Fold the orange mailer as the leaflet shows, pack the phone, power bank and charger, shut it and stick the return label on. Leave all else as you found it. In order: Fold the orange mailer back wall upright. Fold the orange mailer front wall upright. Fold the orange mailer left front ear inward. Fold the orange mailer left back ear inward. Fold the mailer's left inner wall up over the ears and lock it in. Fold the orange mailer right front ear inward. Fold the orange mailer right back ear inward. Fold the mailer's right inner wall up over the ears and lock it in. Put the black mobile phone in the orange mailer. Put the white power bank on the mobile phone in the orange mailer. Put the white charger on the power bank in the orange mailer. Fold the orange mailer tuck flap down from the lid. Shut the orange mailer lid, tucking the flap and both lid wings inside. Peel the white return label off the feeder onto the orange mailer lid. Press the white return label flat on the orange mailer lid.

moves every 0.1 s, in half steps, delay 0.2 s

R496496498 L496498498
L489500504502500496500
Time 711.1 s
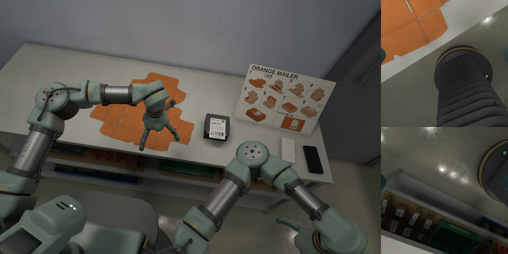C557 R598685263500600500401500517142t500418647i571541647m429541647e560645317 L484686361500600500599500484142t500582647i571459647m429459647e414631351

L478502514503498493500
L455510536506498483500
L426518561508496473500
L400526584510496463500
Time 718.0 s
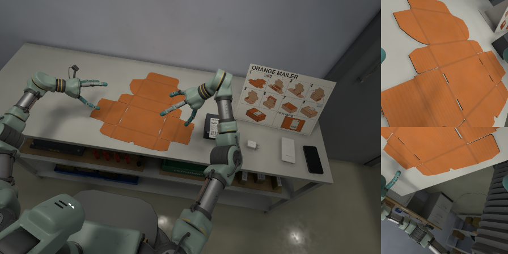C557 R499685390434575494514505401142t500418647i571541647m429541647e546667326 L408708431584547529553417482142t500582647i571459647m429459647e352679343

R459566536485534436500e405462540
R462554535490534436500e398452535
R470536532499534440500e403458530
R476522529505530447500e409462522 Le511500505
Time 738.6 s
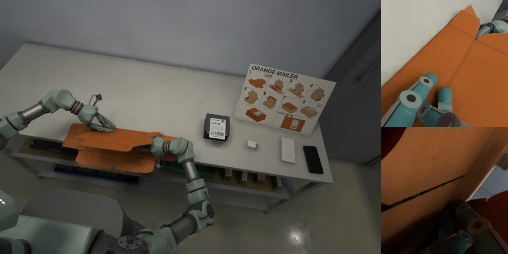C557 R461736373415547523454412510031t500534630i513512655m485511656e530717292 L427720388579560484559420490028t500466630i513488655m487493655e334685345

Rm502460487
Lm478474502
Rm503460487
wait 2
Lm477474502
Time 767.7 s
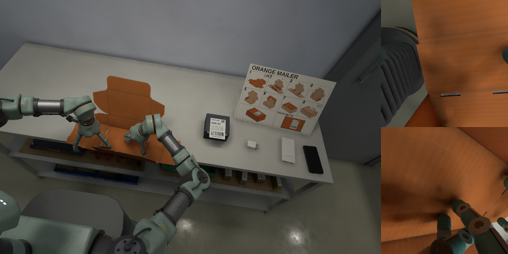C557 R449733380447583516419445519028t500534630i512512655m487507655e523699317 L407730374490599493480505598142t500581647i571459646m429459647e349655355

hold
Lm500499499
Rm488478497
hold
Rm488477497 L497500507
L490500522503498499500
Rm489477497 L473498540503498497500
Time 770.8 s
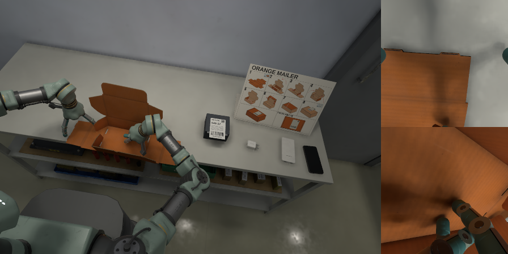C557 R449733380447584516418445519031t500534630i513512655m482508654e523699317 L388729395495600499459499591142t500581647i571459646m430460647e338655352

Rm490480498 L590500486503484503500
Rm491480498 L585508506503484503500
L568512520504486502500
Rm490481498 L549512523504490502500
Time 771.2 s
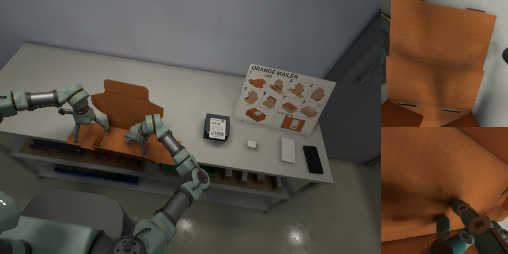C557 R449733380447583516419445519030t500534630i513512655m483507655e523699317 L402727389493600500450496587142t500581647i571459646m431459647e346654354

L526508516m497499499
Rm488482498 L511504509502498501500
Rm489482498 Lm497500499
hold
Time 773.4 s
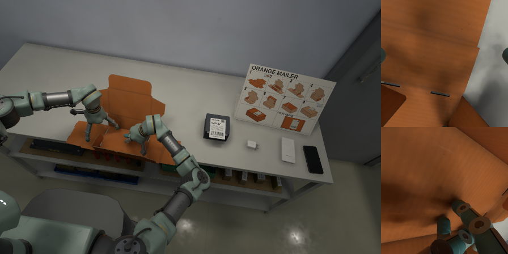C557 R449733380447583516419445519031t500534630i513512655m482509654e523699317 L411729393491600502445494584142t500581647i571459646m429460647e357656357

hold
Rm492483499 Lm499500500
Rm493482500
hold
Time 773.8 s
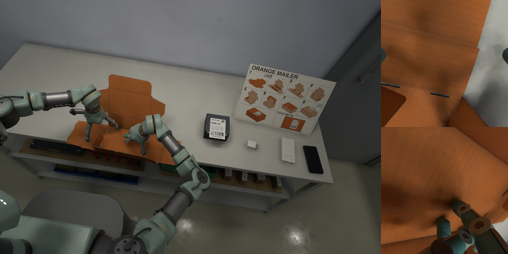C557 R449734380447584515419445519032t500534630i512513655m481510653e523699317 L410729393491600502445494584142t500581647i571459646m430459646e357656356

Ri501499500m493482499
Lm499500500
Rm493482498
Ri500501500
Rm493482498
Rm496481498
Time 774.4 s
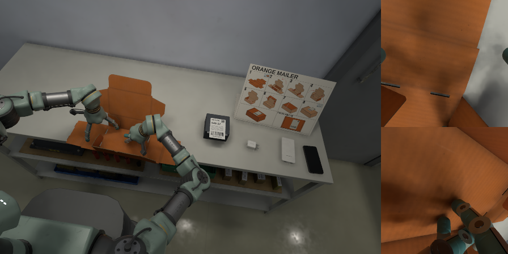C557 R449733380447583516419445519031t500534630i513512655m483509655e523699317 L410729393491600502445494584142t500581647i571459646m429459647e357656357

Rm494482498
Lm499499500
Rm493482498
hold
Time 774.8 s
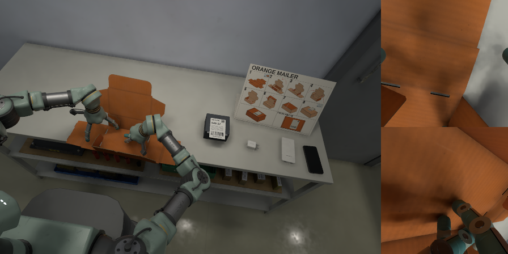C557 R449733380447583516419445519030t500534630i513513655m484508656e523699317 L411729393491600502445494584142t500581647i571459646m429459647e357656357

Rm492483498 Lm499500500
Rm492482498
Rm491483498 Lm499501500
Rm492483498
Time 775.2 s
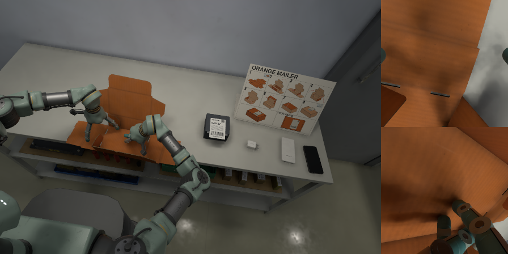C557 R449733380447583516419445519030t500534630i513513655m485508656e523699317 L411729393491600502445494584142t500581647i571459646m429458647e357656356

Rm493482497
Rm491483498 Lm500501499
hold
hold
hold
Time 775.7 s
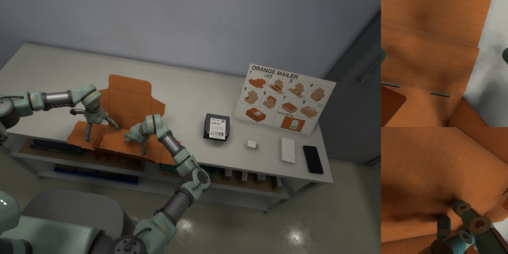C557 R449733380447583516419445519030t500534630i513513655m484508656e523699317 L411729393491600502445494584142t500581647i571459646m429459647e357656356

Rm491483497
Rm492483497
Rm490483497
Rm492483496
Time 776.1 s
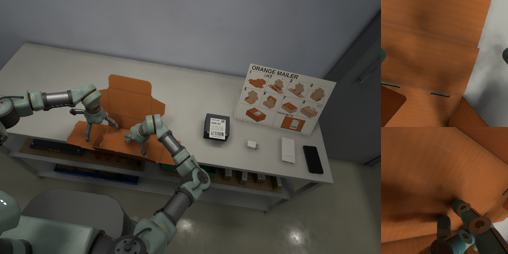C557 R449733380447583516419445519030t500534630i513513655m484508656e523699317 L411729393491600502445494584142t500581647i571459646m429459646e357656356

Rm493482497
Rm491483498
Rm494482497 Lm499501501
hold
Rm494481497
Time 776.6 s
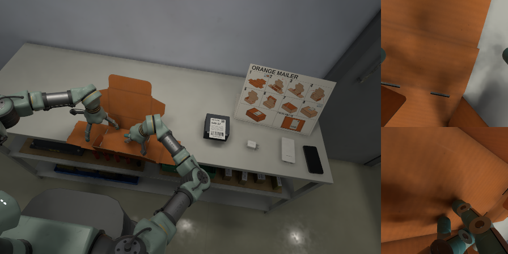C557 R449733380447583516419445519031t500534630i513513655m483509655e523699317 L411729393491600502445494584142t500581647i571459646m429459646e357656356

Rm495481498
L498498499
Rm491483499 L490496493498502499500
Rm494481497 L475492486498504499500m500500499
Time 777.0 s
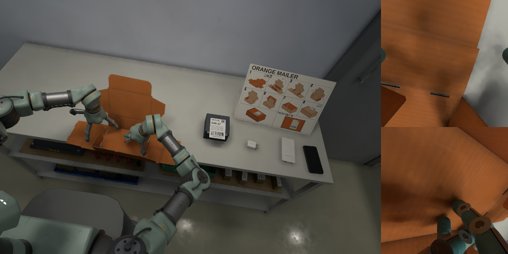C557 R449733380447583516419445519031t500534630i513513655m484509655e523699317 L410729393491600502445494584142t500581647i571459646m429459647e357656357

Rm495481497 L452486480496510498500
L432478480495514496500
Rm495480497 L426462488495514496500
L435444499496512498500
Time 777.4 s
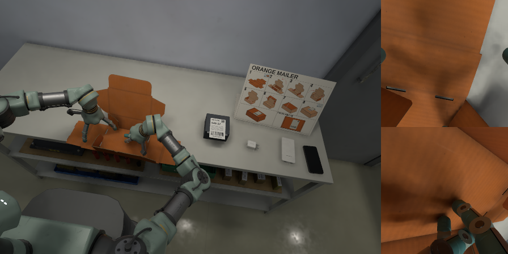C557 R449733380447583516419445519031t500534630i513513655m484509656e523699317 L407728391492600501448495585142t500581647i571459646m429460647e352655356

L446422508496508498500
Rm495481497 L455412512496506498500
L466422513498504499500
Rm494481497 L476444509
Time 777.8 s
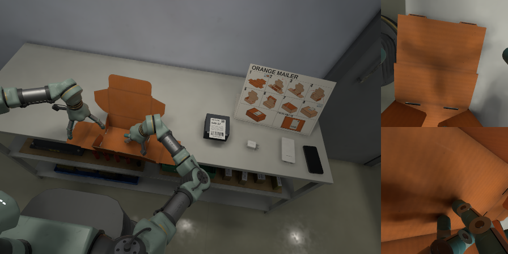C557 R449733380447583516419445519030t500534630i513513655m485508656e523699317 L395719390494600499454498589142t500581647i571459646m429460646e341649353

Rm493482497 L487472505
hold
hold
Rm495481496
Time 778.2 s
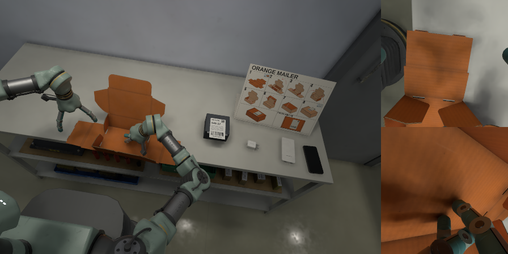C557 R449733380447583516419445519030t500534630i513513655m485508656e523699317 L390708392494600499456499590142t500581647i571459646m429460646e338642351

hold
L500498500
Rm496480496
L501498498
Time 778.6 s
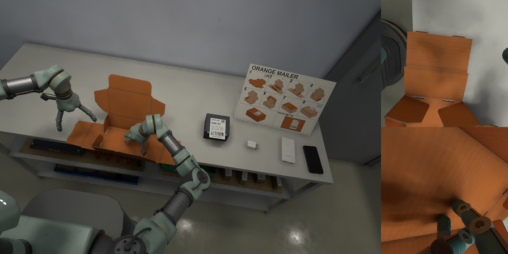C557 R449733380447583516419445519030t500534630i513513655m484508655e523699317 L390708392494600499456499590142t500581647i571459646m429460646e338642351

L501498498
Rm497480496
hold
Rm497480497
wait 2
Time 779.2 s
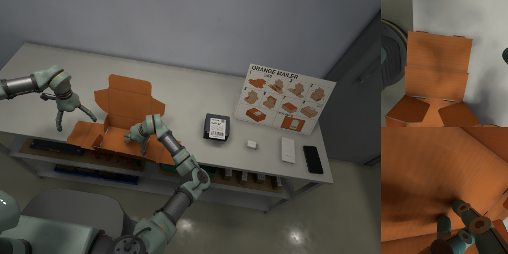C557 R449733380447583516419445519030t500534630i513513655m484508655e523699317 L390708392494600499456499590142t500581647i571459646m429460646e338641351

R498530479m495480497
R495530467
R495530458
R494530460m498480496
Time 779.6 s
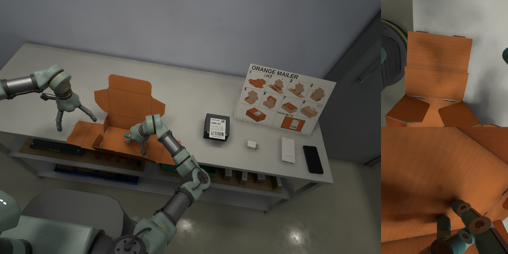C557 R449733379448584516419445519032t500534630i513513655m482509656e523699317 L390708392494600499456499590142t500581647i571459646m429460646e338641351

R497528479i499499500m503480496
R501528498m508479495
R499526506i501497500m511478495
Ri502497500m513478494
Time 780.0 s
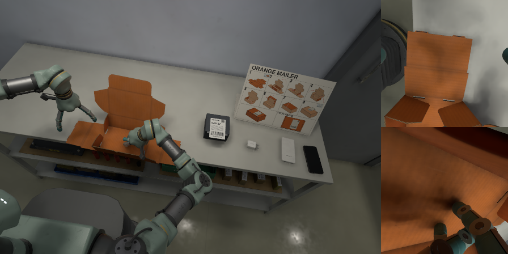C557 R449734375448583517419445519040t500534630i510514655m470511658e525701314 L390708392494600499456499590142t500581647i571459646m429460646e338641351

R499528497m513479494
Rm513480494
Ri499498500m513480493
Rm514480493 L499500497
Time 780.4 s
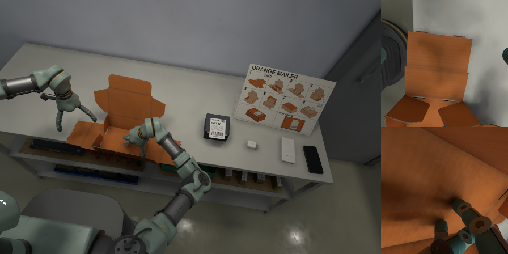C557 R449733377448583517418445518036t500534630i514513655m475509657e524700315 L390708392494600499456499590142t500581647i571459646m429460646e338641351

Rm515480493 L496510485499502497500
Rm517480492 L492522465500502496500
Rm518480491 L483548431500506491500
Ri497497499m519479491 L478566400500508487500
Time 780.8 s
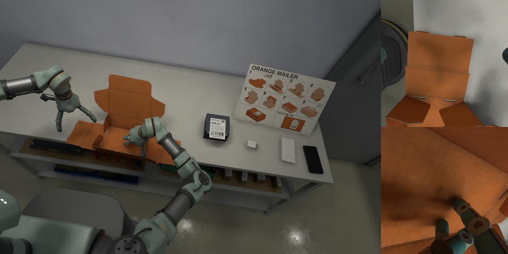C557 R449733377447583517419445518036t500534630i514513656m476510657e524700315 L390709391495600498456499590142t500581647i571459646m429460646e337642350

Rm520479490 L479578378498510481500
Ri496496499m521479489 L485574374498512479500
Rm522479489 L499558398499512478500
L512536431498512479500
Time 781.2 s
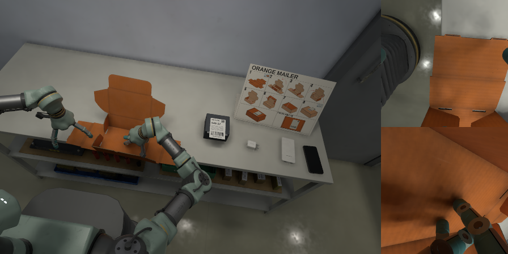C557 R449733378448583517419445519036t500534630i514513656m477510657e524700315 L387720373503600498461503592142t500581647i571459646m429460646e324649346

L534514469
Rm523479489 L552502493
Rm524479489 L548494515
Rm525479489 L532490526
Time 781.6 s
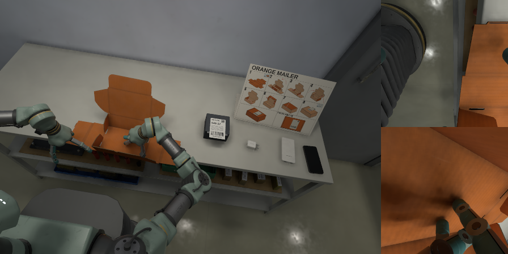C557 R449733378448583517419445519035t500534630i514513656m477510656e524700315 L390727362513599498467507594142t500581647i571459646m429460646e316658341

Ri496496499m526479488 L506492516
Rm526478488 L484498497t500499500i498501501m502501501
Ri496496498m528478487 L457504489503498499500i499500500m501500500
Ri494495498m528477486 L439504494503496497500t500497500i497502500m503501500e448496465
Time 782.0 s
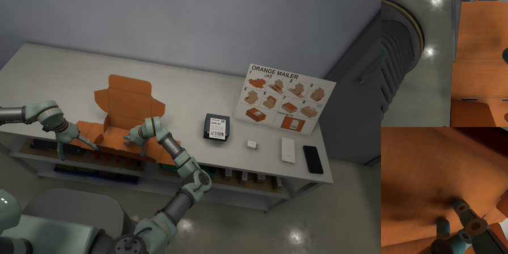C557 R449733378448583517419445519035t500534630i514513656m479510657e524700315 L395726365513599497467507594142t500581647i571459646m429459646e321658344

Ri496495498m530477485 L444500503506492496500t500495502i493504503m507504503
Ri498496499m530477485 L462494511509490495500t500498500i498501500m502502500
Ri499497499m531477484 L481492513511488494500t500497501i495503502m505503502
Rm531476483 L491490516511486494500t500489502i485509503m515509503
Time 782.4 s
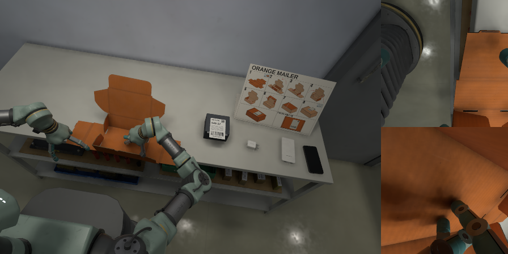C557 R449733378448583518419445519032t500534630i511512655m481509656e524700315 L386726365515599500464505593137t500577648i566462648m434462648e313657339

Ri500498499 L496490514511486494500t500498499i499501499m502501499
L498490514511486494500t500500498i502499497
Ri499497499 L497490516512486492500t500501498i504497497m496498497
Ri500498500 L497490516512486492500t500497499i500500498m500500498
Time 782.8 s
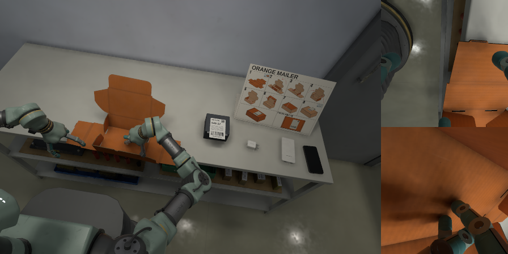C557 R449733378448583517419445519028t500534630i512512655m487509655e524700315 L384725368518598508457500590122t500572648i559466649m441466649e309658336

Rm525475484 L496490514510486492500t500495499i497502499m502501499
Rm524475484 L498490514510486492500t500495500i496502501m504502501
L498490514510486492500t500487501i484509502m516509502
Ri500498500m523475484 L497492516510488492500t500497500i496502500m504502500
